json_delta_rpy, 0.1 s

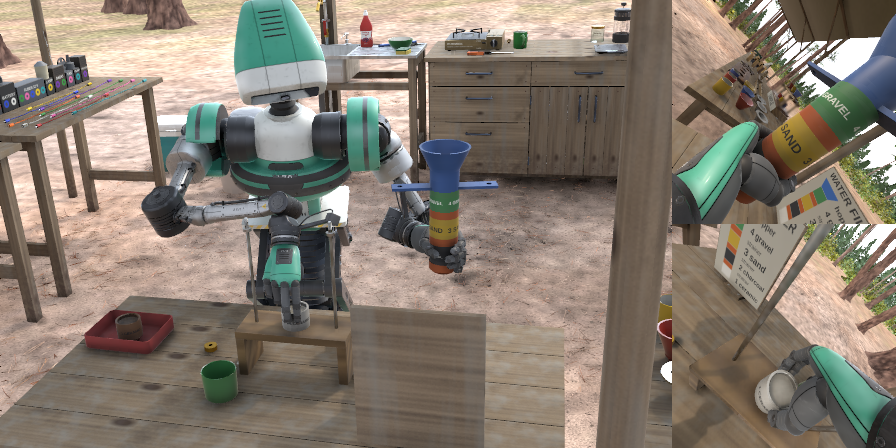R 579 65 140, 0 1 -100, 100 1 0, 50, tips 13 12 124, 24 77 125, 6 77 125, -10 43 56, -22 42 51. L 581 379 264, 100 0 0, 0 -100 0, 16, tips 15 -26 123, 22 -63 124, 4 -51 124, -12 -56 120, -27 -70 109. Base. Camera 2027 298 921, -92 -9 -37, -7 100 -6

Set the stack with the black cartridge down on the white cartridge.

{"right": {"position": {"x": 0.2, "y": -0.1, "z": 2.5}, "grip": 0.54, "thumb": {"thumb_x": 0.0, "thumb_y": -1.1, "thumb_z": 0.0}, "index": {"index_x": -0.3, "index_y": 1.2, "index_z": 0.0}, "middle": {"middle_x": -0.3, "middle_y": 1.2, "middle_z": 0.0}}, "left": {"grip": 0.01}}
